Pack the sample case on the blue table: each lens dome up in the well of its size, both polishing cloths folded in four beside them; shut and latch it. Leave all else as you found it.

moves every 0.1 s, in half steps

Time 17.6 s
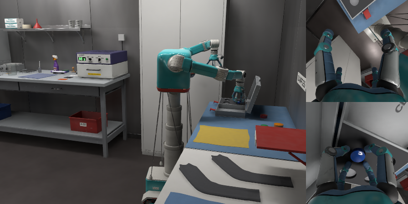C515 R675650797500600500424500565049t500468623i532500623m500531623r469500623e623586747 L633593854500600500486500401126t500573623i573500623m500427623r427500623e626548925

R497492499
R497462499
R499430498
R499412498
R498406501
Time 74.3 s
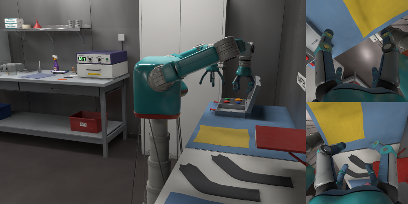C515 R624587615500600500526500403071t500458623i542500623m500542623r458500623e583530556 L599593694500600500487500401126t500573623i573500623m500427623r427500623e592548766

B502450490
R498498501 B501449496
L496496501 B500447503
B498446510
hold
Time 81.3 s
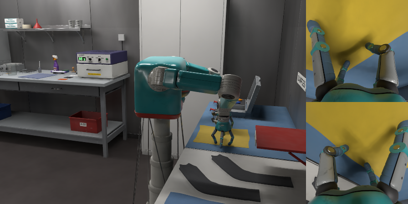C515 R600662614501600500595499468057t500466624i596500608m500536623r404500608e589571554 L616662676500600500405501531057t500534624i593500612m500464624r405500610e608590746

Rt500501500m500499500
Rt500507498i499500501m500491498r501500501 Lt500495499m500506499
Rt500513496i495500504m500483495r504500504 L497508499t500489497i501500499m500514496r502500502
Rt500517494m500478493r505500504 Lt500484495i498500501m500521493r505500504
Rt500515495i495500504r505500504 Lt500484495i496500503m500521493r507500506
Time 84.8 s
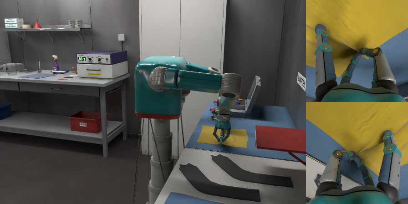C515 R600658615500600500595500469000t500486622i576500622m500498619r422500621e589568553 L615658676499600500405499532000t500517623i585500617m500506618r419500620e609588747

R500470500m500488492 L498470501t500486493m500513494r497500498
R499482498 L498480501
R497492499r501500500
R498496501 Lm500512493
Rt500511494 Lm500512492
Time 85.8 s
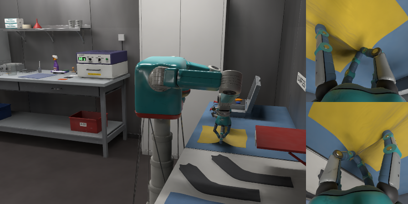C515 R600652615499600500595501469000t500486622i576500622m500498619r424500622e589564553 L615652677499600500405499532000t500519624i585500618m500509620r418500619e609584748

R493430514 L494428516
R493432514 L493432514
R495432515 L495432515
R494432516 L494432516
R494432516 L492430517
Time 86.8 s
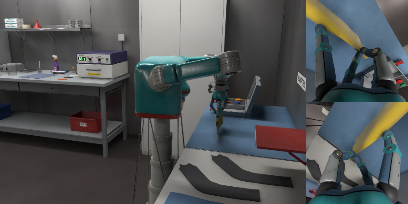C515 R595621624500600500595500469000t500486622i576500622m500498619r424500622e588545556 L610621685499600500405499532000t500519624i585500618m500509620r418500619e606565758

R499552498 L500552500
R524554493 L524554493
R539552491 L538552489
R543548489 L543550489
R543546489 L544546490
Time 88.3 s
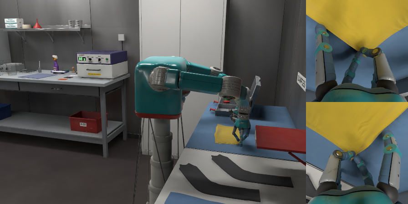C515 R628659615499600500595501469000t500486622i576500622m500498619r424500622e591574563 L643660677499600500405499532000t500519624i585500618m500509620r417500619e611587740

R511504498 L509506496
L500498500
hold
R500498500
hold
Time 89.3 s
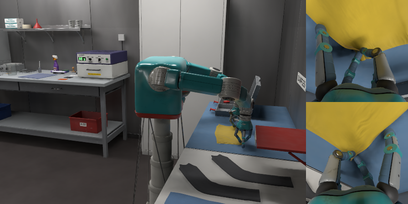C515 R629660615499600500595501469002t500486621i582500619m500501619r418500619e591575563 L635658676500600500400500502000t500518624i585500618m500508621r417500619e610588743

R498492501t500489502i511500493m500526504r489500493 L432486485500436500500
R498486501i510500493m500516502r492500495 L436488480500436500500
R499476498m500507501r494500496 L440490470500436500500m500515490
R498466497r496500497 L443492464500434500500
R494446480i502500498 L447494456500434500500
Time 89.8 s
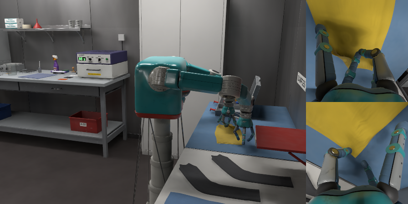C515 R629656615499600500595500469036t500475623i594500610m500525623r405500610e591572562 L618656669500600500417500445000t500514622i585500618m500506623r417500619e609592741

R485430459t500496500m500504500e488442453 L454494451500436500500t500497501i511500491m500496502r486500489
R469428446i503500498e479438435 L459494445500436500500m500495502e501528451
R453438435t500497500 L464494442500434500500t500496500m500492500e501534447
R437452429i502500498 L473498441500434500500t500494499
R430456426 L482494436499434498500t500493499
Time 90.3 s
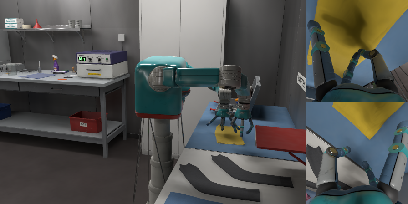C515 R620639600500600500595500469043t500471623i596500609m500528623r404500609e585557544 L609655654500600500464500407000t500511623i593500612m500500624r407500611e609600727

R439472444 L487498451500450500500
R471486474 L495498477t500495500
L501498497t500498499m500504498r498500498
Lt500493496i502500499m500512493r500500499
R498498501 Lt500496497i498500502m500508496r503500503
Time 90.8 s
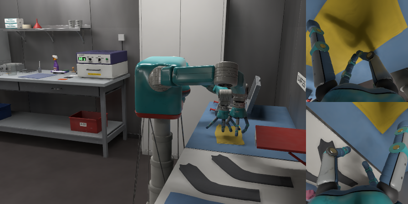C515 R613636593499600500595500469044t500471623i596500608m500528623r404500609e579554536 L607655648499600500485500401000t500506623i593500611m500496624r406500611e609602721

Lt500497498m500506497
R477486479 L501498483500482500500m500506497
R427462426 L508498435499438498500
R390446388501502497500 L513496403501408497500
R392450394 L517496410502414499500t500497498m500505497r501500500
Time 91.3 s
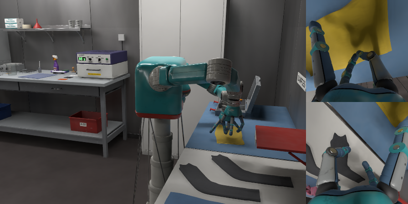C515 R603631582500600500595500469044t500471623i596500608m500528623r404500609e565548522 L609655639500600500515500401000t500507623i591500613m500497624r409500613e607604709

R423464431 L528500436499428498500
R465482473 L539504450499434498500r501500501
L545506451500436500500r503500502
L547508455499438498500
L550508463499438498500t500497498r502500501
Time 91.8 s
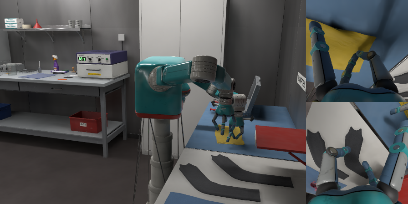C515 R590625569501600500595500468044t500471623i596500608m500528623r404500609e552545514 L620657620500600500577500437000t500507623i591500613m500497623r412500615e603603691

R498496501 L552510470499440498500r501500501
L547510476499450498500
L526504488500472500500t500498499m500504497
L508498497500490500500r501500500
Lr499500499
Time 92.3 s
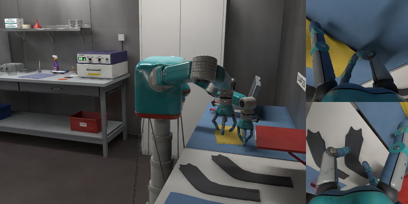C515 R590625569500600500595500468044t500471623i596500608m500528623r404500609e552545514 L630659615499600500595501468000t500507623i591500613m500497623r413500616e601599682

L500498500r499500499
Lr500500499
Lr501500500
Lt500499499m500503498
Lt500505500i502500498m500495500r496500498
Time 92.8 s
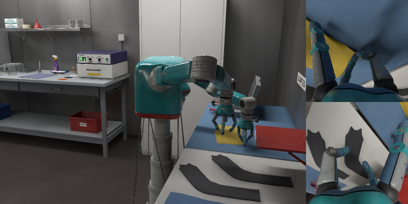C515 R590625570500600500595500468044t500471623i596500608m500528623r404500609e552545514 L630659615500600500595500468000t500507623i591500613m500497623r414500616e601599682

Lt500512501i504500496m500485501r494500496
Lt500515501i505500496m500481501r493500495
Lr493500494
Lt500506500r495500496
Li501500499
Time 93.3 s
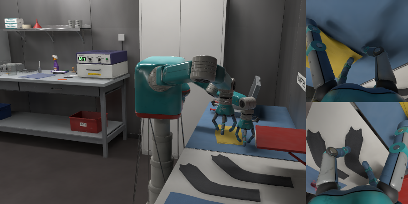C515 R590625570500600500595500468044t500471623i596500608m500528623r404500609e552545514 L630659615500600500595500468030t500522623i596500609m500479623r405500610e601599682

hold
L497492499t500502500m500498500
L497482499t500501500
L498464501e505496504
L499440503
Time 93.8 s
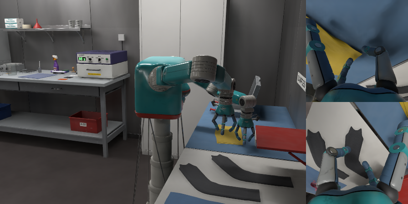C515 R590625570500600500595500468044t500471623i596500608m500528623r404500609e552545514 L630655615500600500595500468034t500524623i596500608m500476623r404500609e601599682

L497432509500512500500
L492446527500538500500
L485468543500560500500
L483486554500574500500
L481496558500580500500
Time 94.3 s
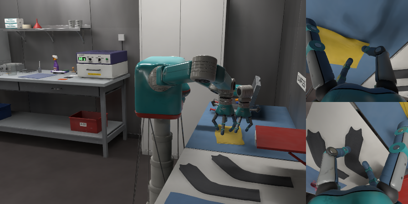C515 R590625570500600500595500468044t500471623i596500608m500528623r404500609e552545514 L627644624500600500574500433034t500524623i596500608m500476623r404500609e607597694

L481500558500580500500
L479500559500580500500e511508564
L481500558501580502500e509504561
L481500558501580502500e509498561
L481498555500580500500e508494559
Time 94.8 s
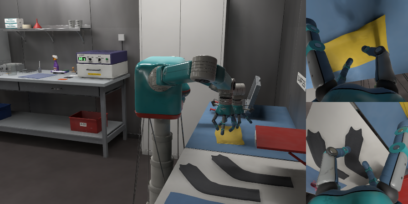C515 R590625570500600500595500468044t500471623i596500608m500528623r404500609e552545514 L622645640500600500508500400034t500524623i596500608m500476623r404500609e611598712

L485498546500568500500
L492498527500538500500
L495498511501512502500
hold
hold
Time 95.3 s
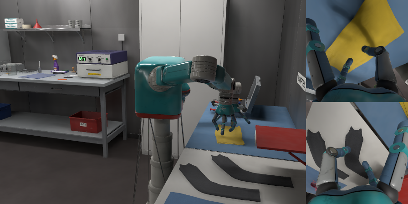C515 R590625570500600500595500468044t500471623i596500608m500528623r404500609e552545514 L620645647500600500476500403034t500524623i596500608m500476623r404500609e611596719

L512502518500528500500t500502500m500498500
L526508536500558500500
L531510544500568500500
L531510544500570500500
L530508542500570500500
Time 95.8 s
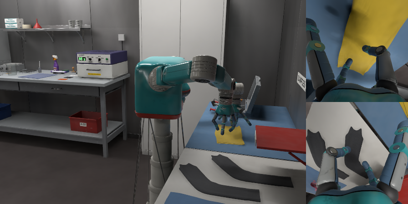C515 R590625570500600500595500468044t500471623i596500608m500528623r404500609e552545514 L626648655500600500434500425038t500526623i596500608m500474623r404500609e612593727

L529508543500570500500
L529508543500570500500
L530510542500570500500
L530510542500570500500
L529510543500568500500
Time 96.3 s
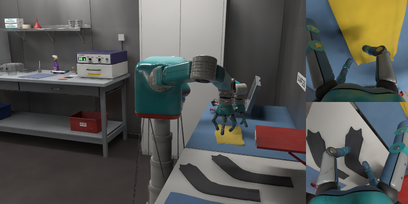C515 R590625570500600500595500468044t500471623i596500608m500528623r404500609e552545514 L635651667500600500402500481038t500526623i596500608m500474623r404500609e612589736

L527514542500566500500
L523518535500558500500
L514524522500538500500
L507530510502518499500
L501532504
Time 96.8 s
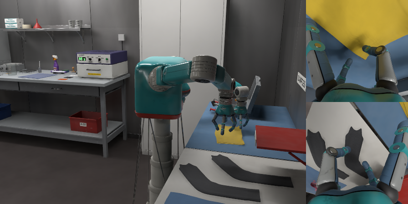C515 R590625570500600500595500468044t500471623i596500608m500528623r404500609e552545514 L640658675500600500403500523038t500526623i596500608m500474623r404500609e611589739

L498528501t500495500m500505500
L496518501t500494500m500506500e495518496
L494504499
L494500502t500500499m500506500
L494500502t500502500m500506500
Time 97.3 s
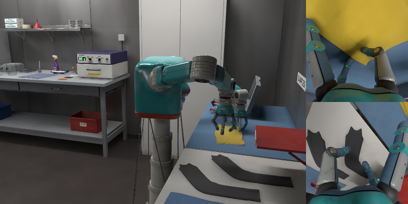C515 R589625570500600500595500468044t500471623i596500608m500528623r404500609e552545514 L640662675500600500403500524027t500520623i596500608m500480624r404500609e610592739

Lm500506499
L494498502m500506500
L492498503m500506500
L492498503m500505500
L494498502m500506499
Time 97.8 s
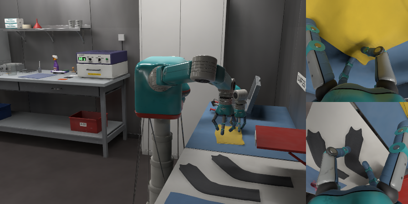C515 R589625570500600500595500468044t500471623i596500608m500528623r404500609e552545514 L639662675500600500403500523021t500521623i596500608m500487624r404500609e610592740

L494498502m500506499
L494498502m500506500
L492498503m500506500
L491498501m500506500
Lm500508501
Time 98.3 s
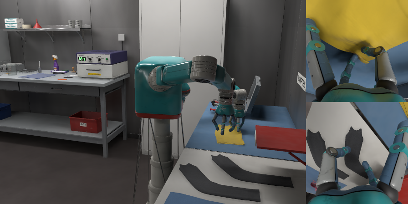C515 R590625570500600500595500468044t500471623i596500608m500528623r404500609e552545514 L637662675501600500403500523014t500522623i596500608m500494624r404500609e609592741

L494500502m500508500
L492500503t500495498i499500501m500509494r501500501
L492496503t500488496i495500504m500516487r505500504
L496490501t500485493m500519483
L500484500i495500504m500513489r505500504
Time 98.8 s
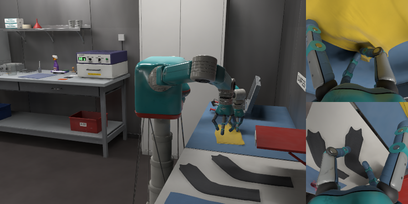C515 R590625570500600500595500468044t500471623i596500608m500528623r404500609e552545514 L636661676500600500403500523000t500517621i593500611m500504620r407500611e609591742

L500484500t500490495i495500504m500514490r505500504
Li495500504r505500504
Li494500504r506500504
Li494500504r506500504
Li494500504r506500504
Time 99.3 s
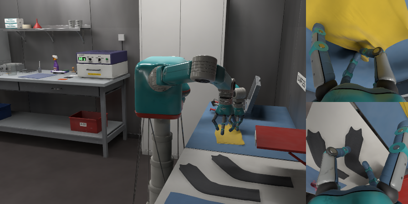C515 R590625570500600500595500468044t500471623i596500608m500528623r404500609e552545514 L636659676500600500403500523000t500517621i587500616m500504620r413500616e610590742

L494496499500496500500i494500503r506500503
L471492495500472500500i494500503r506500503
L444488491500444500500i495500503
R498498501 L432486487499432498500i495500503r505500502
L434488483499432498500i496500502
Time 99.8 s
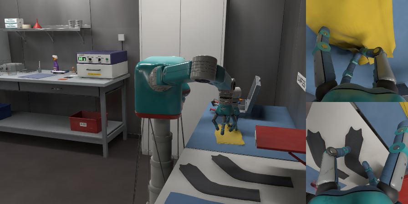C515 R590625570500600500595500468044t500471623i596500608m500528623r404500609e552545514 L628658674500600500400500496000t500517621i579500620m500504620r421500620e608592743

L439490476500432500500i498500501
L442490466498430501500
L446490461498430501500i499500500
L451492455500430500500i499500500e495538460
L459494448500430500500e495540448
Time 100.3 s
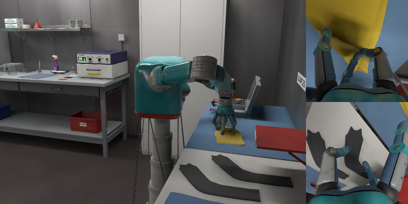C515 R590625570500600500595500468044t500471623i596500608m500528623r404500609e552545514 L613655666500600500423500436000t500517621i576500622m500504620r424500621e607600737

L464494445500430500500e494536444
L473494441500430500500e494532439
L481496438499430498500e490530434
L487498437499430498500
L496498436500430500500e495510434
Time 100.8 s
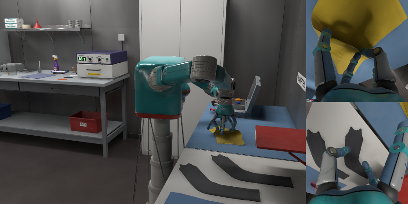C515 R590625570500600500595500468044t500471623i596500608m500528623r404500609e552545514 L605655648500600500484500401000t500517621i575500622m500504620r424500621e605609721

L505498435500430500500e502494434
L513500436499432498500
L521502441499432498500
L528500444500430500500
L537500447499430498500
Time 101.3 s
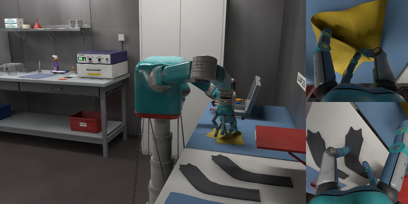C515 R590625570500600500595500468044t500471623i596500608m500528623r404500609e552545514 L610655631500600500548500412000t500517621i575500622m500504620r424500621e604609703

L542504451499432498500
L547506459499432498500
L552508466500432500500
L555510471500432500500
L552512478499438498500
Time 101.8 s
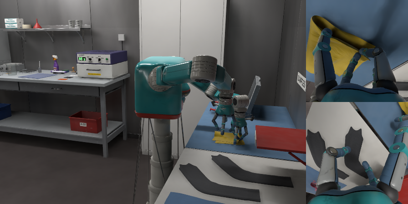C515 R590625570500600500595500468044t500471623i596500608m500528623r404500609e552545514 L624658620499600500591501459000t500517621i575500622m500504620r424500621e601605689

L534506490501462497500
L514500496499484498500
hold
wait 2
Lm500513490
Lt500493497i506500497m500505495r495500498
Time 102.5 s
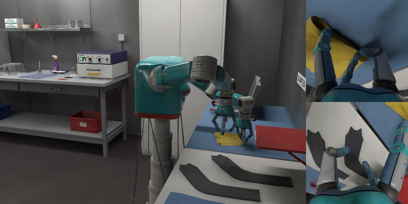C515 R590625570500600500595500468044t500471623i596500608m500528623r404500609e552545514 L628659618500600500597500477000t500517621i575500622m500504620r424500621e600604686

Lt500499500i514500492m500488501r489500494
Lt500504502i514500492m500476503r485500491
Lt500506502i515500490m500474503
Li511500492m500481503r490500493
Lr493500495
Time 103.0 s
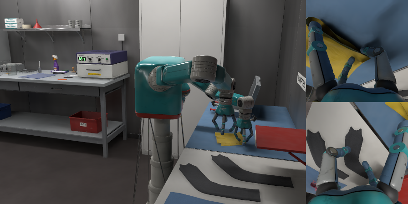C515 R590625570500600500595500468044t500471623i596500608m500528623r404500609e552545514 L628659618500600500597500476026t500521623i593500612m500481623r410500613e600604686

Lm500497500r495500496
L500496500t500502500m500497500r496500497
L500486500
L498472501e502498499
L498448501
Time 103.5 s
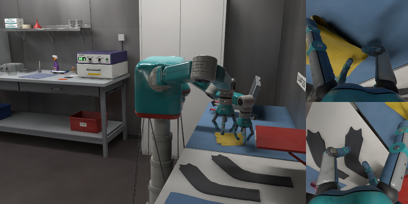C515 R590625570500600500595500468044t500471623i596500608m500528623r404500609e552545514 L629656618500600500597500477033t500523623i596500609m500476623r403500608e600603686

L495432503500506500500
L489440519500528500500
L484460537500554500500
L478480550500570500500
L476492554502576499500e526496565
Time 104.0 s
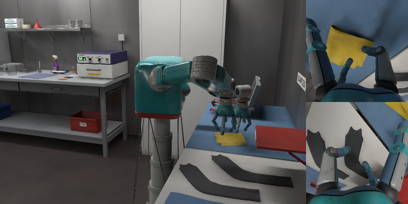C515 R590625570500600500595500468044t500471623i596500608m500528623r404500609e552545514 L625644625501600499583499444034t500523623i596500608m500476623r403500608e605601695

L474498555501580502500e524490566
L474500555501580502500
L474500555500580500500
L473500554500580500500
L476498551501578502500
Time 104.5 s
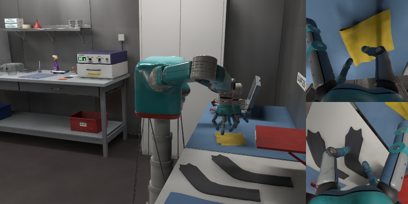C515 R590625570500600500595500468044t500471623i596500608m500528623r404500609e552545514 L618645640501600499522499402034t500523623i596500608m500476623r403500608e610599713

L479498548501570502500
L485498532501546502500
L492498513500518500500
L497498502500504500500
hold
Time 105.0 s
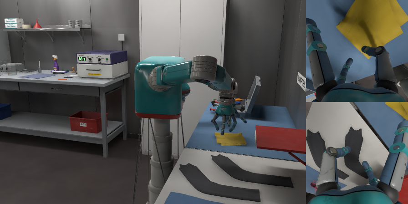C515 R590625570500600500595500468044t500471623i596500608m500528623r404500609e552545514 L615645647500600500486500401034t500523623i596500608m500476623r403500608e611598720

hold
hold
L504532495500504500500
L509564492500510500500
L507562493e486530493
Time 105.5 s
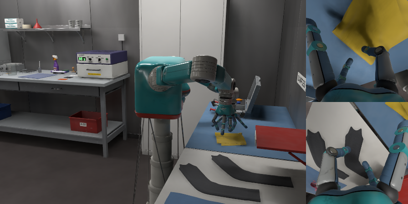C515 R590625570500600500595500468044t500471623i596500608m500528623r404500609e552545514 L617654646500600500482500402034t500523623i596500608m500476623r403500608e610600719

L502542496e488524496
L498534501e490518499
L498528501t500496500m500504500e493514500
L499516498500502500500t500495500m500505500e496510498
Re502494503 L498504497t500495500m500505500
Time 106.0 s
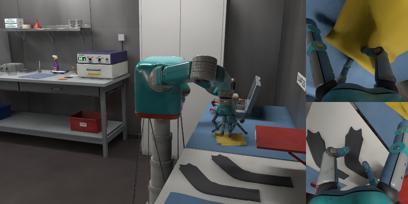C515 R590625570500600500595500468044t500471623i596500608m500528623r404500609e552545514 L617661645500600499481499402027t500520623i596500608m500479623r403500608e608605718

L499502498t500496500m500506500
L499502498t500496500m500506500
L497502499t500495500
R500498500501500502500 L498502497m500507499
Lt500495500m500503499
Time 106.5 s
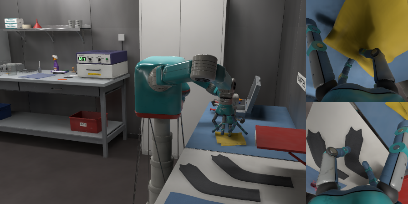C515 R590625570500600500595500468044t500471623i596500608m500528623r404500609e552544514 L617661644500600499481499402016t500514623i596500608m500485624r403500608e607604717

L499502498t500495500
L497502499
L497502499t500495500
L497502499t500497498m500507497r501500501
L497502499t500493495i498500502m500515493r503500502
